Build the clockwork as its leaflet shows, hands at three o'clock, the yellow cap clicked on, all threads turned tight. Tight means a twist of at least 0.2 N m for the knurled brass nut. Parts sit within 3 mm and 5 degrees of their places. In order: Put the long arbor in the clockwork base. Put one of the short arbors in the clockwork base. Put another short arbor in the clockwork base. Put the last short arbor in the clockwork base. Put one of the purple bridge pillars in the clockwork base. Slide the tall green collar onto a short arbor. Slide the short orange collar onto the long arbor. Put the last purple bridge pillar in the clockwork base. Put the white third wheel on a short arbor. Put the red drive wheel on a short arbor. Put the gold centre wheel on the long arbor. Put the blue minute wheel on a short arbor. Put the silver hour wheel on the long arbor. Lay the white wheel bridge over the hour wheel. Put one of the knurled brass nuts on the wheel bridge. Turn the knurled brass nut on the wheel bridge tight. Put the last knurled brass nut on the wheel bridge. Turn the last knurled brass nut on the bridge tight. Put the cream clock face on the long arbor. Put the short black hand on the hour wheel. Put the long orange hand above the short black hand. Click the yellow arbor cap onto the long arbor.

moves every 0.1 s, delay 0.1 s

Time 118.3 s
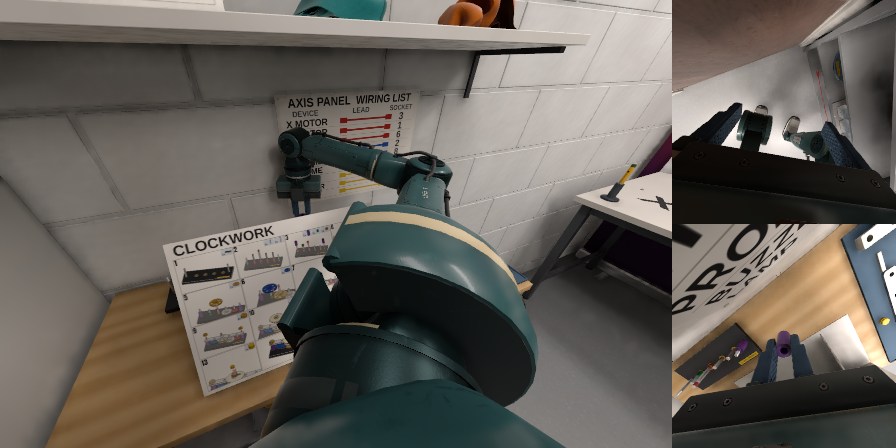C534 R478594389499600500600501498019e548550356 L433666222492599509517493598110e465615147 E428534

R447496479
R448496479
R447495478
R448495479e454482504
R448496479e454480500
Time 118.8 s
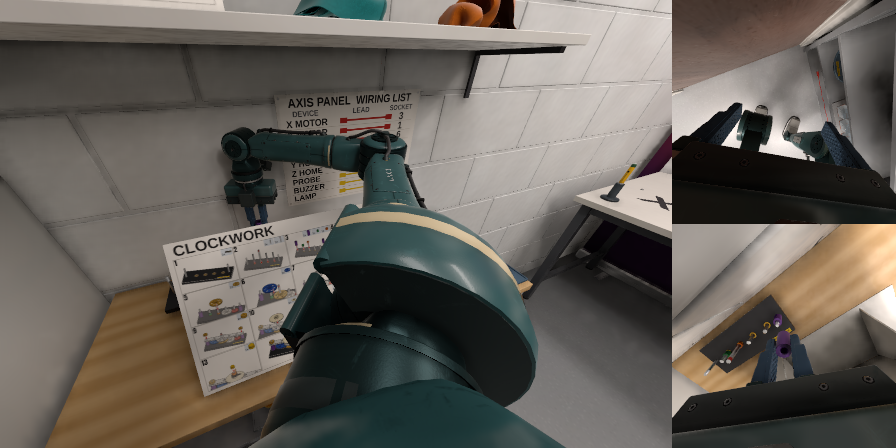C534 R451592378499600500600501498019e527540361 L433666222492599509517493598110e465615147 E428534

R448496479e452482497
R447495479
R447495479
R447496479
R447496479
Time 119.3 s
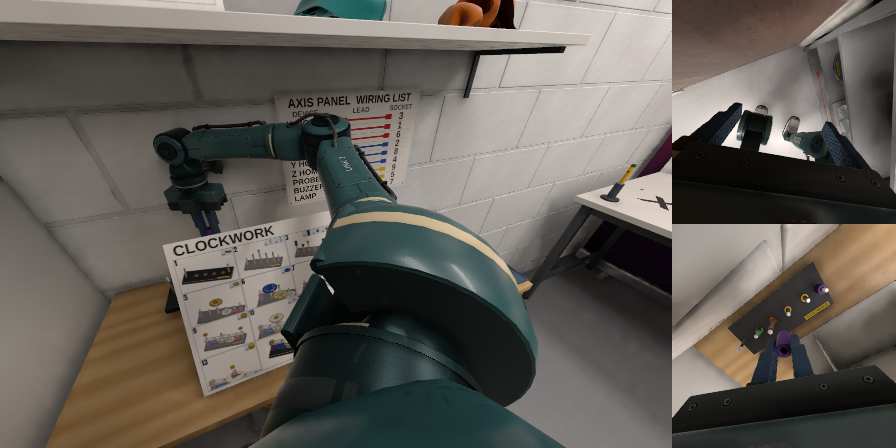C534 R424589367499600500600501498019e501532359 L433666222492599509517493598110e465615147 E428534

R447498478
R449501479
R456507482
R466513487
R482515494e482506488
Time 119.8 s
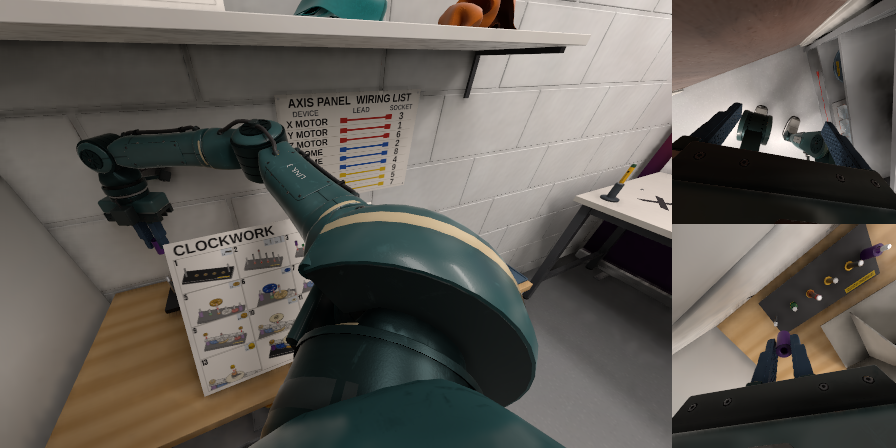C534 R400590357500600499600500498019e475532348 L433666222492599509517493598110e465615147 E428534

R494513498e494503496
R500508500
hold
hold
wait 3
Re500493498
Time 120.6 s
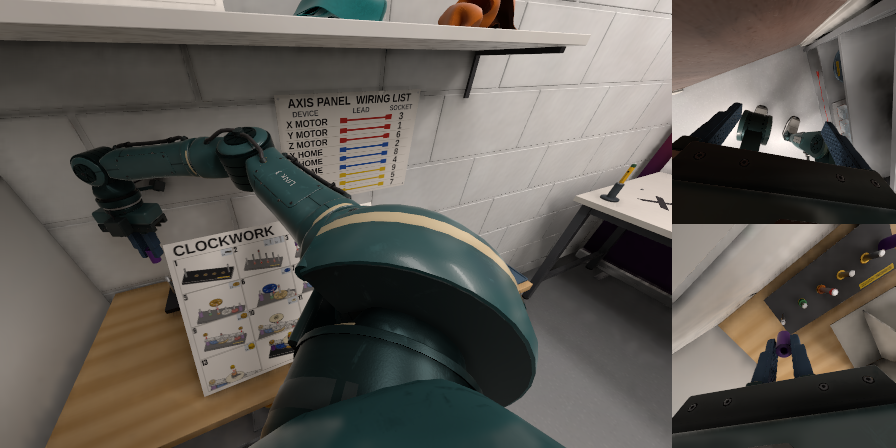C534 R395595355499600500600501498019e470535345 L433666222492599509517493598110e465615147 E428534

Re498488496
Re497487495
Re496488495
Re497487494
Re496486493
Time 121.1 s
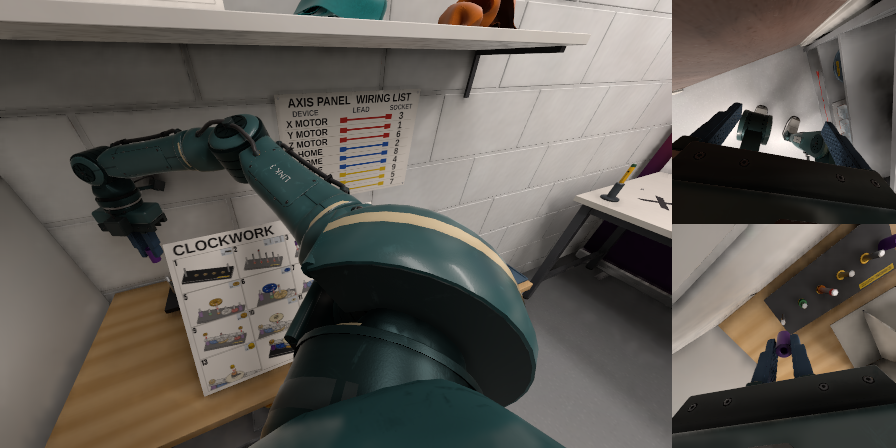C534 R395595355499600500600501498019e469529343 L433666222492599509517493598110e465615147 E428534

R501500500
hold
hold
hold
R500502500
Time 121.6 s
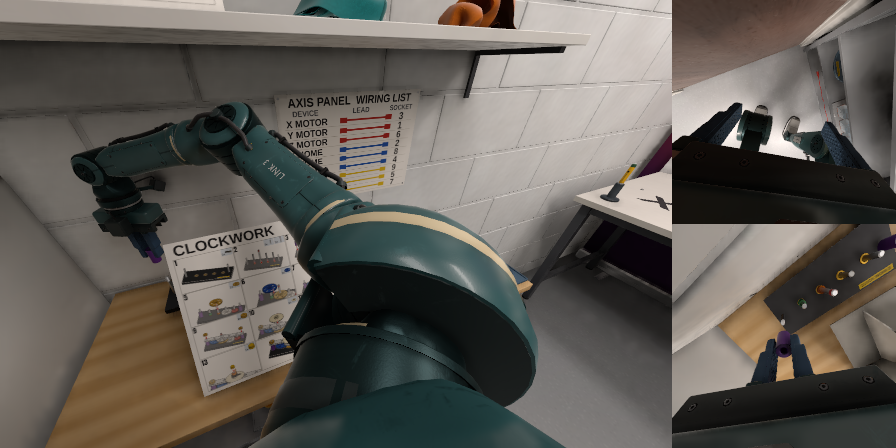C534 R395595355499600500600501498019e469526341 L433666222492599509517493598110e465615147 E428534

R499515501
R499528501e497521504
R499532500e497524504
R499525500e498520503
R499513500e499513502
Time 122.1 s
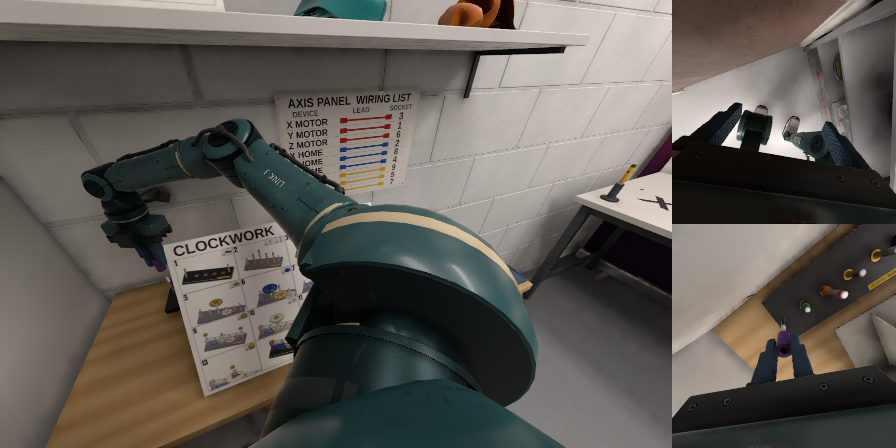C534 R395604356499600499600501498019e468533342 L433666222492599509517493598110e465615147 E428534

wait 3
R500500500
hold
hold
R501500499
hold
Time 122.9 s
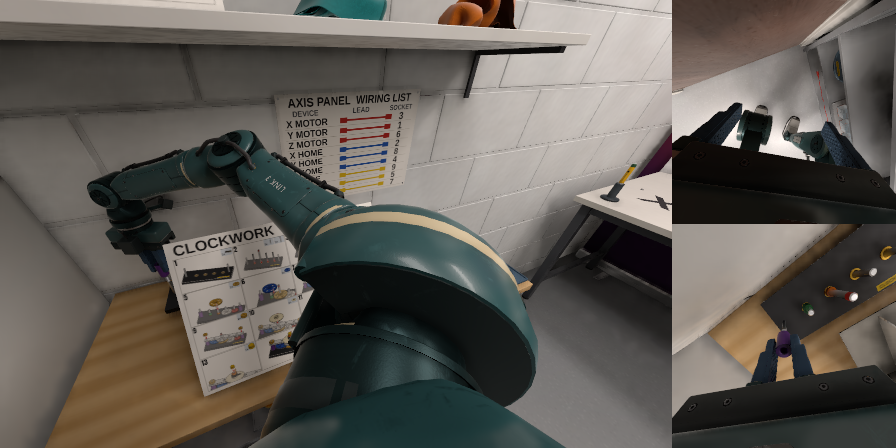C534 R395608356499600500600501498019e468536343 L433666222492599509517493598110e465615147 E428534

R500500500
hold
hold
R500502500
R500504500
R500507500
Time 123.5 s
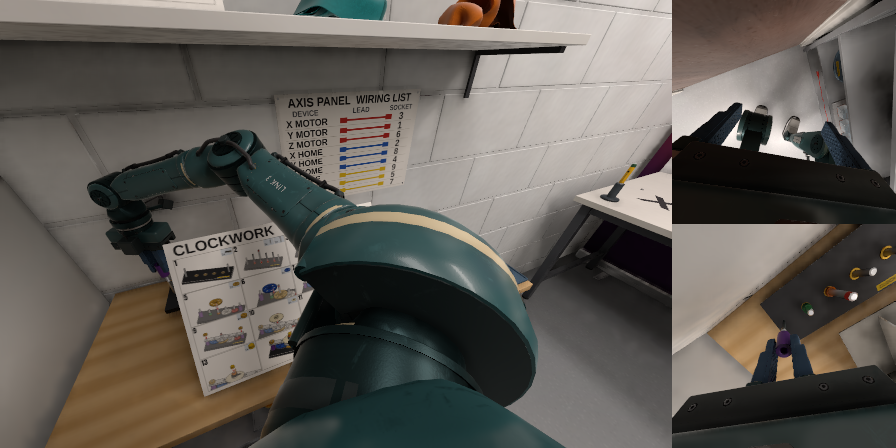C534 R395608356499600500600501498019e468536343 L433666222492599509517493598110e465615147 E428534

R500509500
R500514500
R500519500
R500521500
R500522500
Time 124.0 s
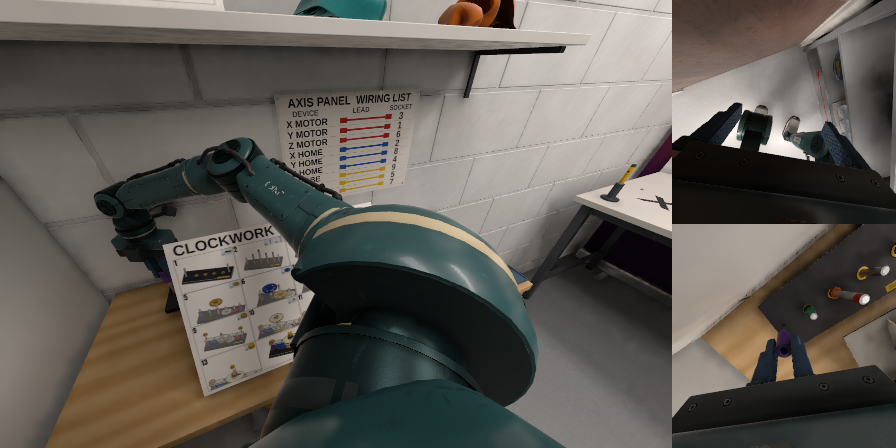C534 R395614356499600500600501498019e467539343 L433666222492599509517493598110e465615147 E428534

R500521500
R499521500
R500516500
R500509500
R500503500
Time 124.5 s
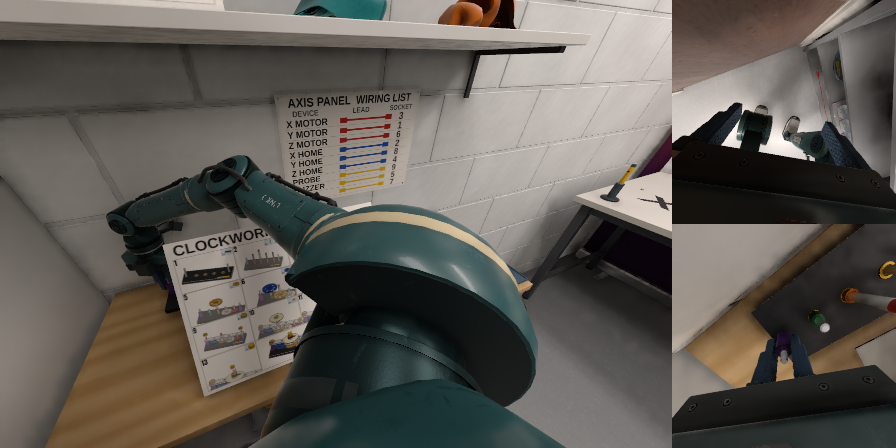C534 R395625356499600500600501498019e465546341 L433666222492599509517493598110e465615147 E428534

hold
hold
R500502500
R500501500500500500510
hold
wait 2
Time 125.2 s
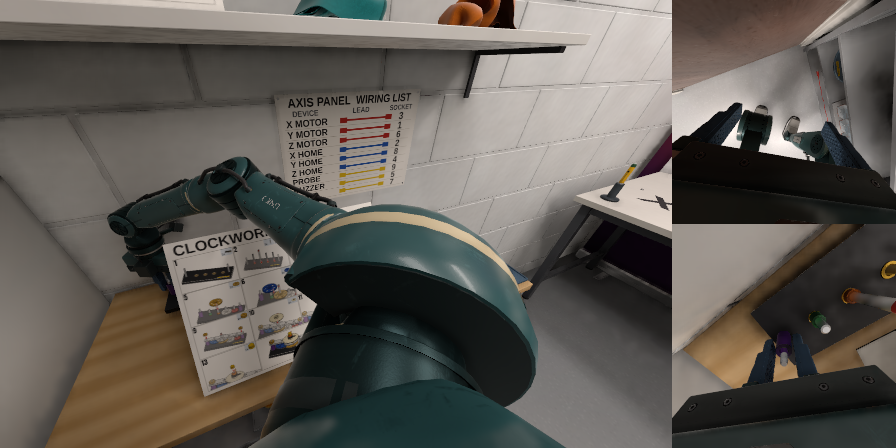C534 R395625356499600500600501498029e465546341 L433666222492599509517493598110e465615147 E428534

R500498500
R500489500e501490501 Le501500500
R500477500e502483502
R500466500
R502462501500500500510
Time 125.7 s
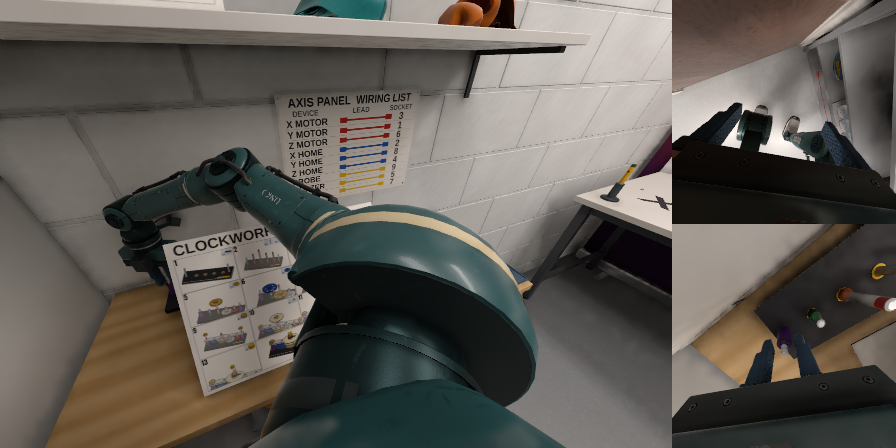C534 R395619356499600500600501498029e465542342 L433666222492599509517493598110e465615147 E428534

R511462505
R523465509
R537474515
R546484519
R551491521
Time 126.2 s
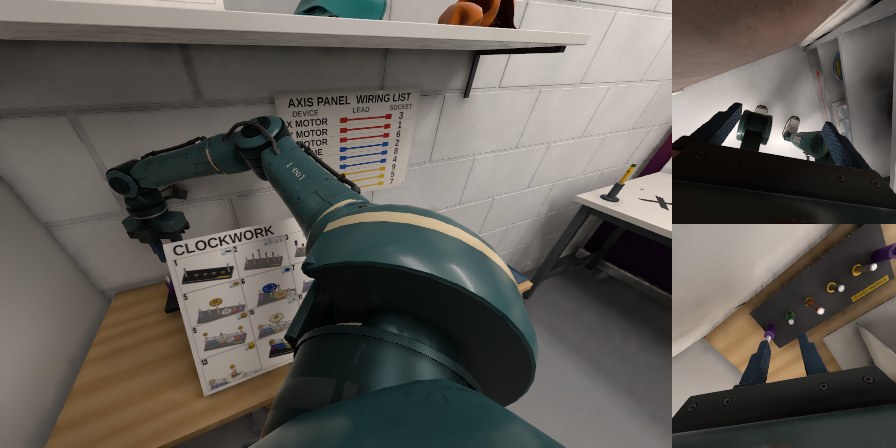C534 R403603359498600500600502498039e477532349 L433666222492599509517493598110e465615147 E428534

R552493521
R552495520e553510519
R552497520e552514515
R552498522
R551497521
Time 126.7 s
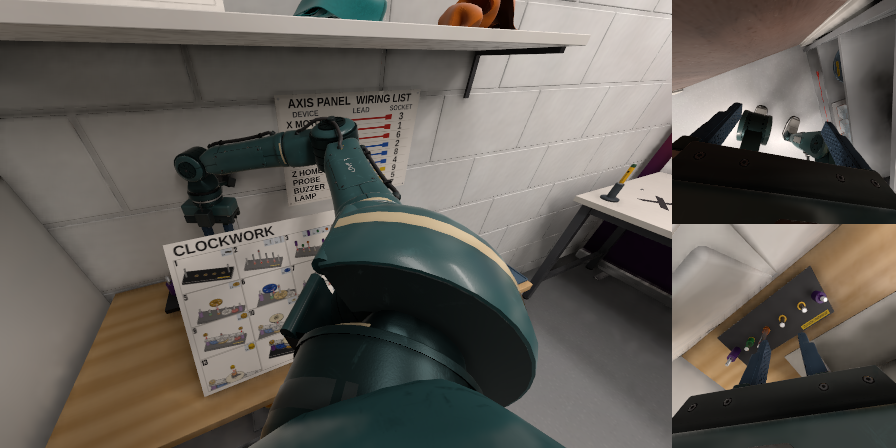C534 R430600370498600500600502498039e505533360 L433666222492599509517493598110e465615147 E428534

R551496521
R552497521
R553497521
R552497521
R552497521
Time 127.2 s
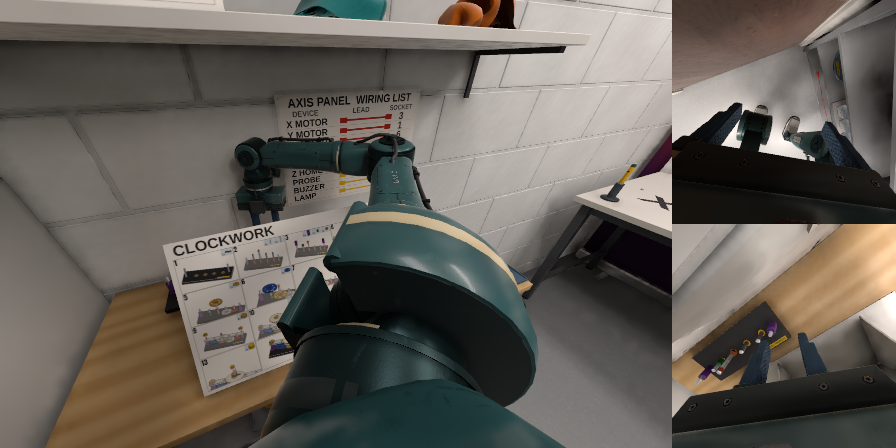C534 R460598382498600500600502498039e531542361 L433666222492599509517493598110e465615147 E428534

R551497521
R552498521
R551498521e529521486
R552500520e525521486
R552501520
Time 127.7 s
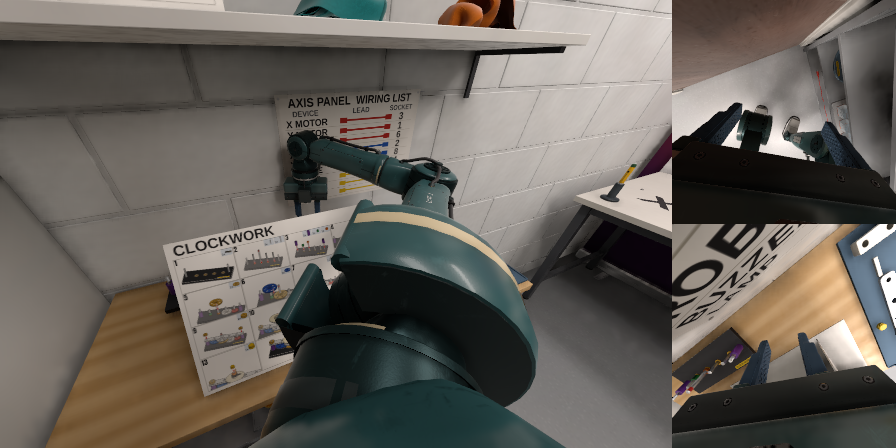C534 R487596393498600500600502498039e550552354 L433666222492599509517493598110e465615147 E428534

R553505519500500499500
R552508517
R552512514e520512484
R553514513e519513483
R553516511e518511483
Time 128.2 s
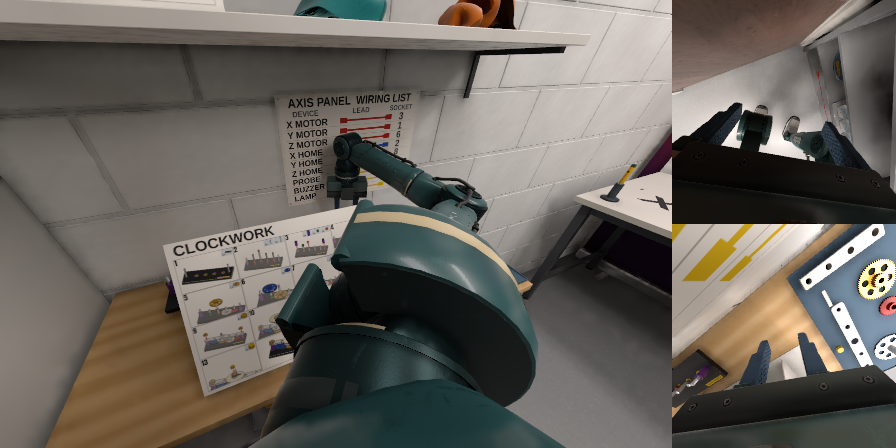C534 R515601402499600500600501498039e562560346 L433666222492599509517493598110e465615147 E428534

R553517509e517507484
R552518507e516506484
R552518506e514505485
R553518504e513505485
R553518503e512504486
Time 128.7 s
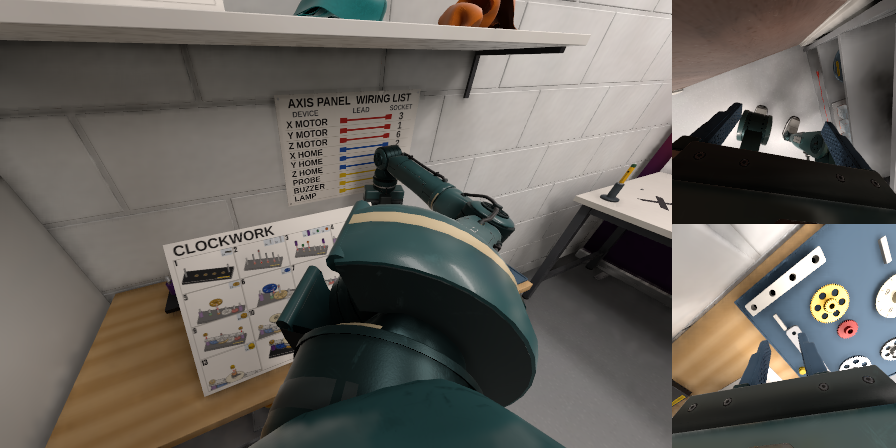C534 R543610406499600500600501498039e570564337 L433666222492599509517493598110e465615147 E428534

R553518501
R552518500
R548517499
R542514499
R531510500
